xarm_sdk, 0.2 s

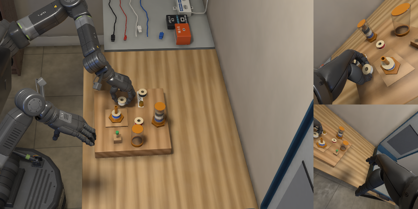R 461 -243 307, 0 0 -100, 99 17 0, 96, tips 15 -12 123, 21 106 124, 4 106 125, -13 107 122, -28 104 102. L 561 126 84, 0 0 -100, -100 -7 0, 29, tips 15 -24 124, 23 -68 125, 6 -68 125, -10 -40 63, -21 -39 56. Camera 747 -1055 1467, -2 65 -76, 99 10 5
right.set_servo_cartesian([460.7, -242.5, 307.2, 179.9, -0.1, 99.9])
right.set_gripper_position(850)
right.move_thumb(15.0, -12.0, 123.1)
right.move_index(21.1, 105.6, 124.2)
right.move_middle(4.0, 106.3, 125.3)
right.move_ring(-12.5, 106.7, 121.6)
right.move_little(-28.1, 104.3, 102.2)
left.set_servo_cartesian([561.3, 125.8, 83.7, 180.0, -0.1, -85.9])
left.set_gripper_position(261)
left.move_thumb(15.3, -23.6, 124.0)
left.move_index(23.5, -67.8, 125.4)
left.move_middle(6.3, -68.2, 124.9)
left.move_ring(-9.7, -40.0, 62.9)
left.move_little(-20.9, -39.2, 56.5)

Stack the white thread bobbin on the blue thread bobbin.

right.set_servo_cartesian([460.5, -242.5, 307.5, 179.8, -0.2, 99.9])
left.set_servo_cartesian([557.8, 105.5, 128.4, 180.0, -0.1, -87.4])
left.set_gripper_position(128)
left.move_thumb(16.0, -32.2, 122.3)
left.move_index(23.5, -63.3, 124.4)
left.move_middle(6.3, -63.3, 123.4)
left.move_ring(-9.8, -40.1, 60.6)
left.move_little(-20.0, -39.2, 54.9)
